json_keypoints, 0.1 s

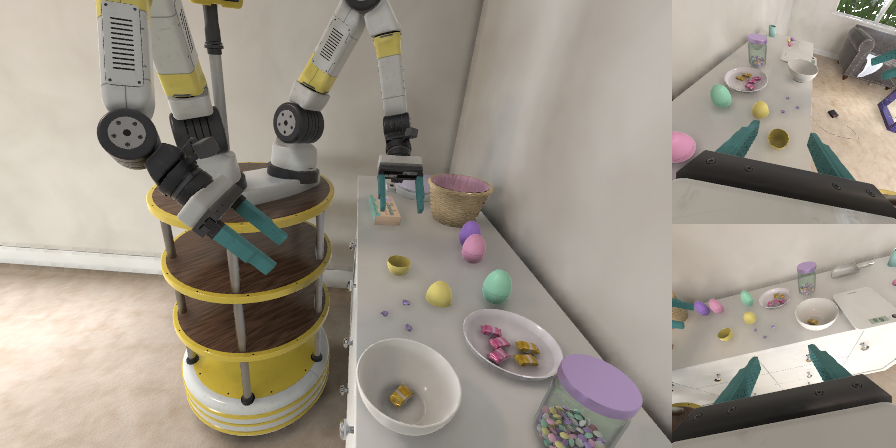R 540 -227 190, 54 54 -64, 71 -71 0, 81. L 502 167 157, 59 -54 -60, -67 -74 0, 82. Camera 961 -473 474, -66 61 -44, 66 75 4
{"right": {"points": [475.5, -292.7, 267.0, 504.2, -191.5, 190.1, 576.1, -263.1, 189.6]}, "left": {"points": [431.8, 231.8, 229.1, 468.0, 129.4, 156.9, 536.9, 204.9, 156.7]}}

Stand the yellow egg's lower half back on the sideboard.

{"right": {"points": [475.5, -292.9, 266.9, 504.2, -191.6, 190.1, 576.0, -263.3, 189.6]}, "left": {"points": [432.4, 230.4, 228.5, 468.5, 128.0, 156.3, 537.5, 203.4, 156.1]}}
